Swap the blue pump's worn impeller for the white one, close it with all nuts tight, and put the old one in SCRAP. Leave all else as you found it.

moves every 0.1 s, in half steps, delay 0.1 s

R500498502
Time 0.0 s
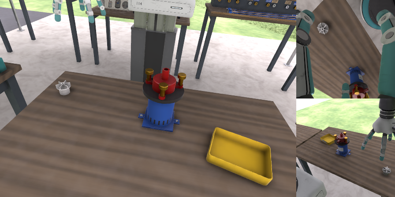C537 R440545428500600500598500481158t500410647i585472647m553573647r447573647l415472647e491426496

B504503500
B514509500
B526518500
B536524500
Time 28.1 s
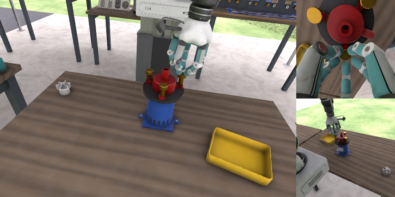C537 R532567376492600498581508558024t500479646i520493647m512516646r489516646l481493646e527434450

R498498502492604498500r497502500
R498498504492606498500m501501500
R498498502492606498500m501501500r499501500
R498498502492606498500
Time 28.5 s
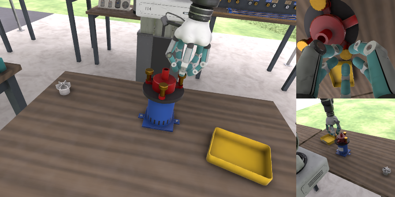C537 R532568376492600499598508483030t500476646i523492647m513519646r486519646l478492646e527434449

R498498502492606498500
R498498504492604498500
R498498502490604498500
R498498502490606498500
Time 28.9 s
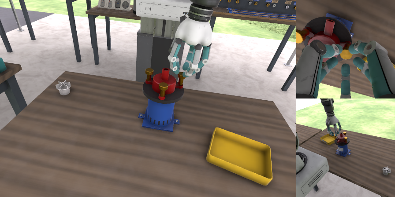C537 R532567376492600499557504418031t500476646i523492647m514519646r486519646l478492646e527434449

R498498502492606498500
R498498502492604498500
R498498502492604498500
R498498504490606498500
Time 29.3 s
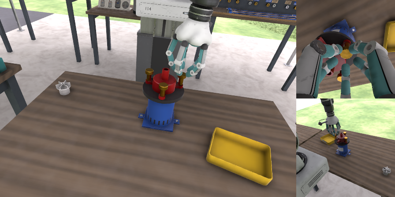C537 R532568376492600499481497402031t500476646i523492647m514519646r486519646l478492646e527434449

R498498502490606498500
R500498502492606496500
R500498502492606496500
R498498502492604498500
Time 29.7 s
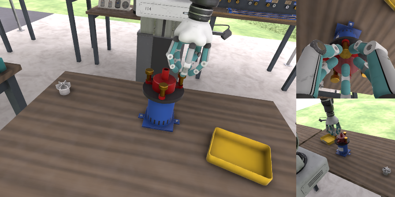C537 R532568376493600499416493446031t500476646i523492647m514519646r486519646l478492646e527434449

R498498502492604500500
R498498502492606498500
R498498504490606498500
R498498504490604498500
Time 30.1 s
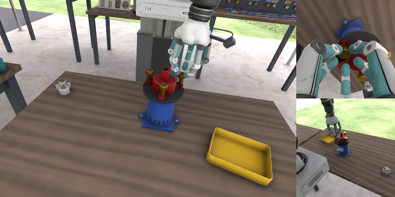C537 R532568376493600499403493522031t500476646i523492647m514519646r486519646l478492646e527434450

R498498502492604498500
R498498502492606498500
R498504502494586498500
R498514502496552500500
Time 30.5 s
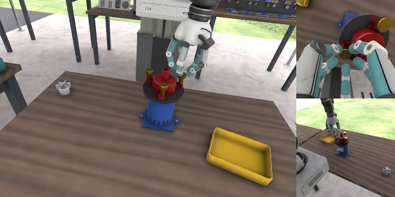C537 R532568376492600498446497584031t500476646i523492647m514519646r486519646l478492646e527434449

R498518502498524500500
R500514502498508500500
hold
R498500504
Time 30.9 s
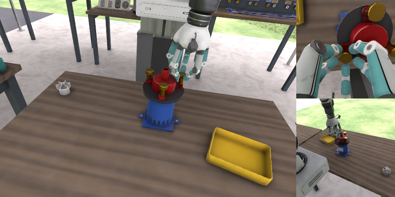C537 R532571376492600499461498592031t500476646i523492647m514519646r486519646l478492646e527435447

hold
R498498502
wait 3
R498500502
hold
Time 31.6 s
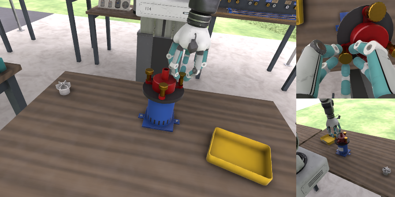C537 R532571376492600498461499592031t500476646i523492647m514519646r486519646l478492646e527435447

hold
Ri499500500
Rt500503500i496502500m498497500r502497500l503501500
R500498502500498500500t500504500i495502500m497496500l504502500
R500498502500496500500t500504500i495502500r503496500
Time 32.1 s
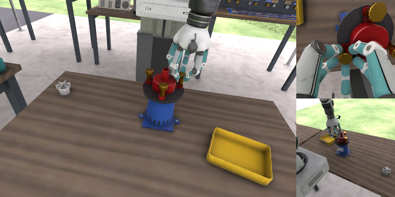C537 R532572376492600498461499592029t500478646i521493647m513518646r487518646l479493646e527435447

R498498502500494500500t500504500i495502500m497496500r503496500l504502500
R498498504502488500500t500501500i499500499m500500499r500499500l504501500
R498498504502474500500t500503499i494502497m497496498r503496498l504501498
R498500502504444500500t500510495i484505491m491487492r510488492l513505492
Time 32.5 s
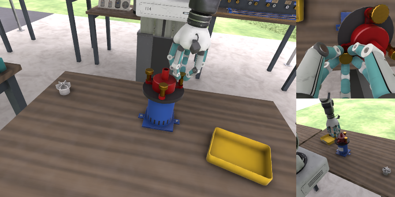C537 R532571376492600499454498589024t500480647i519494648m512517647r488516647l482494647e527435447

R498498502506414502500t500517490i475507484m486480486r515481485l521508486
R498498502508400502500t500514492i478506487m488483488r513484488l518507489
R498498502508396502500t500516491i475506484m487481486r515482485l521508486
R498496502508396502500t500517490i473507482m486478483r517480483l523509484
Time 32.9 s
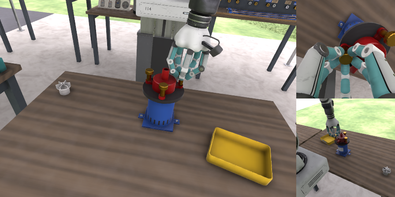C537 R532572376492600498410494543021t500482646i518495646m510515646r488515646l483494646e527435447

R498496502508396502500t500516491i475506485m487480486r516481485l521509486
R498496502510396502500t500517490i473506483m486478484r517480483l523509484
R498496502510396502500
R498496502508396502500r518480482l523510484
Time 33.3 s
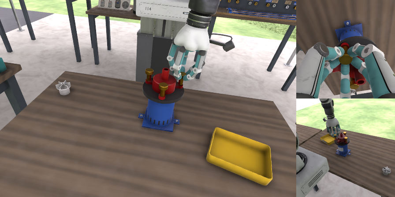C537 R532572376492600498410492457020t500482646i517496646m510515646r488515646l483494646e527435447

R498496504508396502500i474505483
R498496502508396502500
R498496502508398504500
R498496502508398504500
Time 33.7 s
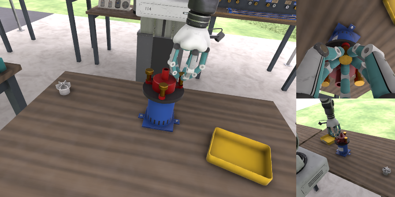C537 R532572376493600498457495410020t500482646i517496646m510515646r488515646l483494646e527435447

R498496502510396504500
R498496502508396504500i475504485m488479485r519480482l524511483
R498496502508396504500
R498496502508396504500
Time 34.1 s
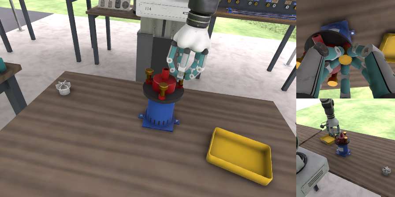C537 R532572376493600498542501409020t500482646i517495646m510515645r488514646l482494646e527435447

R498496502508396504500
R498496502508396504500
R498496502508396504500
R498496504508396502500
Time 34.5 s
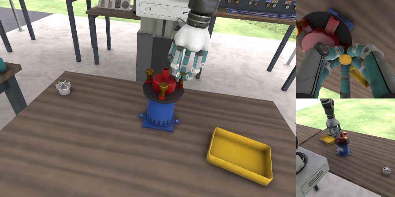C537 R532572376493600499594507466020t500481646i517494646m510514645r489514646l483494646e527435447

R498496504506396502500
R498496502506396504500t500519488i474505484m488481486r518482483l524512482
R498496502506396504500
R498496502508398502500
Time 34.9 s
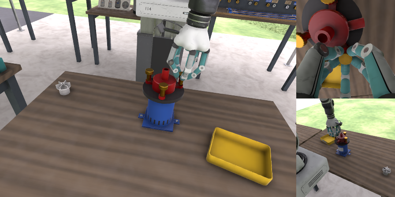C537 R532572376493600499594507533020t500481646i517494647m511514645r489514645l483494646e527435447

R498496504508398502500
R498496504506398502500m485482486r516482485l523509483
R498496504504426502500
R498496504500468502500
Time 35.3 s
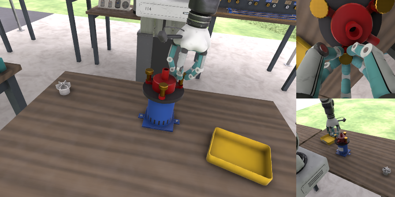C537 R533572376492600499543504590020t500481646i517493647m512514645r490515645l483495645e527435447

Ri473507483r515481485l523508484
hold
Rt500517490i476507485m485484488r514483487l521507486
R498494502t500508496i488503494m493492495r507492495l510503494
R498492502t500499500i499500500m500499500r501500500l500501500
R498484502500510498500i501500500m501500500r500501500l499500500
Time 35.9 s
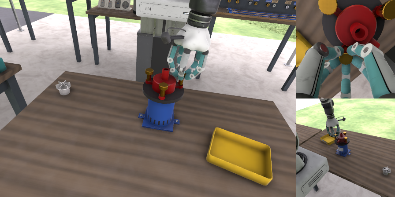C537 R533571376492600499540504592022t500480647i518493648m513514646r490515646l482495646e527435447

R498472502498520496500m500500499r500500499
R498474502496548498500t500500499i500500499m500501499r500500499l500500499
R498490504494582498500t500498500i503499500m501502500r498502500l498499500
R498500502494602498500t500496500i504499500m501504501r497503501l496498501
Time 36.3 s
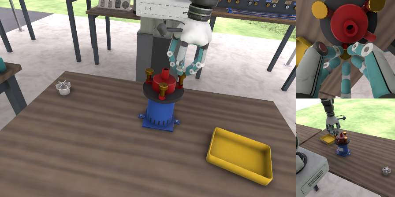C537 R533567376493600498570506571024t500479646i519493647m513515646r489516645l481495645e527434450

R498500502494606498500m501504501r497503501
R498498502492606498500
R498498502492606498500i501500499
R498498502494606498500m500501500r499501500l499499500
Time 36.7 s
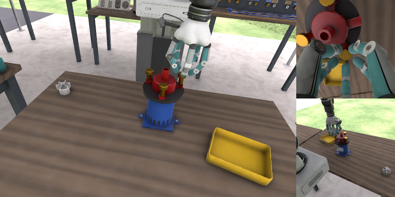C537 R532568376493600498600507499031t500476646i522492647m514519646r487519646l478493646e526434450

R498498502494606498500
R498498502492606498500
R498498504492606498500
R498498504494606498500
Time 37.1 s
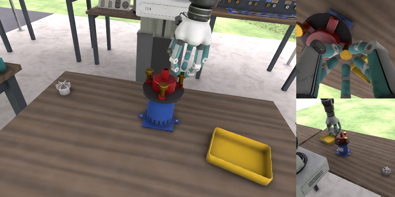C537 R532568376493600498575504434032t500476646i523492646m514519646r486520646l478493646e526434450

R498498502494606498500
R498498500494606498500
R498498502492606498500
R498498502492606498500
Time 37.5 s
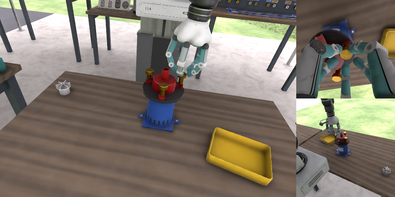C537 R532568376494600499505499400032t500476646i523492646m514519646r486520646l478493646e526434449

R500498504492604498500
R500498502494604498500
R498498502494606498500
R498498502492606498500
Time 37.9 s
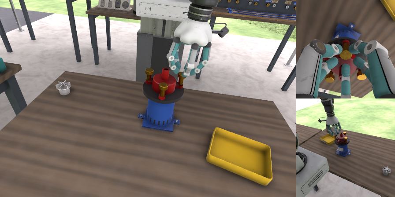C537 R533568376494600499433495426032t500476646i523492646m514519646r486520646l478492646e526434450

R498498504492606498500
R498498502494606498500
R498498502494606498500
R498498502492606498500
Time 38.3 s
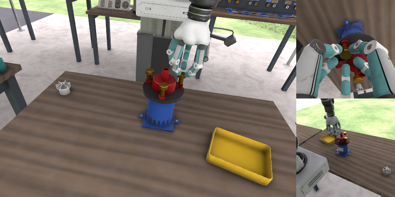C537 R532568376494600499400494508032t500476646i523492646m514519646r486520646l478492646e526434449

R498498504492606500500
R498498502492606498500
R498498502492606498500
R498502502494594498500
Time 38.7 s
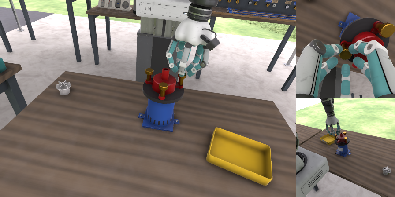C537 R532568376494600498436497577032t500476646i523492646m514519646r486520646l478492646e526434450

R500510502496562500500
R498516502498532500500
R498516502500512500500
R498508502
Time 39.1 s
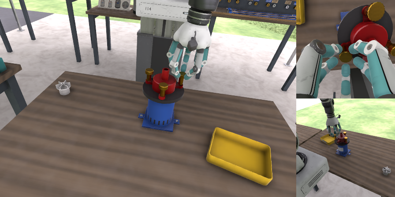C537 R532571376493600499463498593032t500476646i523492646m514519646r486520646l478492646e527435447

hold
R498498504
hold
hold
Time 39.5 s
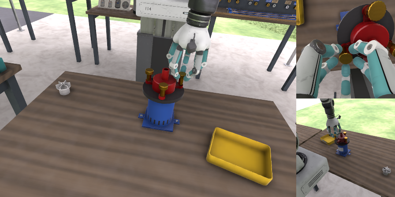C537 R532571376493600499463498593032t500476646i523492646m514519646r486520646l478492646e527435447

Rt500502500i498501500m498498500r501498500l502501500
R498498502500498500500t500504500i496502500m497497500r502496500l504501500
R498498502500496500500t500504500m497496500
R498498502500494500500t500504500i496502500m497496500r503496500l504502500
R498498502500488500500t500504500i496502500m497496500r503496500l504502500
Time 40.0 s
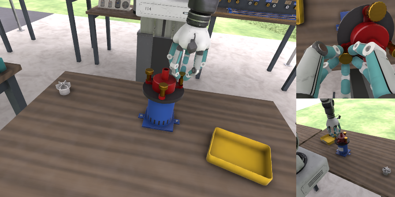C537 R532571376493600499460498592024t500480647i520494647m512516647r488516646l481493647e527435447

R498498502500474500500t500499500i501500500m500500499r501498500l499500500
R498498502504444500500t500506496i490503494m494491494r506492494l510503494
R498498502506414500500t500514492i481505488m488482487r512485488l519507488
R500498502506400500500t500520489i474507483m485477483r516480483l526509483
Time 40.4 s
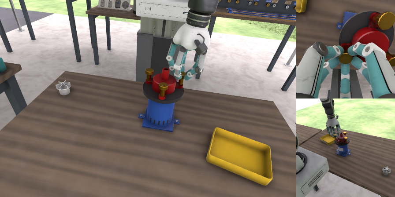C537 R532571376493600499434496575022t500480646i519495646m510516646r489514646l482494646e527435447

R500494502506398500500l524508484
R500494502506396502500t500517490
R498494502506396502500i476507485l524506485
R498492502508398502500
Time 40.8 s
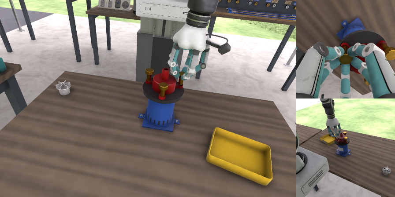C537 R532571376493600499400494508020t500482646i518495645m510516646r489514646l483495645e527435447

R498492502508398502500
R500492502508396502500
R498492504506396502500
R498492504506398502500i477506485m488477483r517481483l525507483
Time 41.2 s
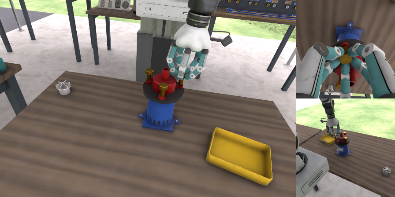C537 R532571376493600499431494428020t500482646i517495645m509516646r488514646l482494646e527435448

R498492504508398502500
R498492504508396502500
R498492504508396502500
R498492504508398502500
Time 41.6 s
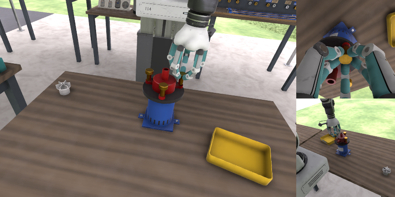C537 R532571376494600499491498400020t500482646i517495645m509515646r489514646l482495646e527435448

R498492504506398504500i477505486m489477484
R498492504506398504500
R498492502508396502500
R498492502508396502500
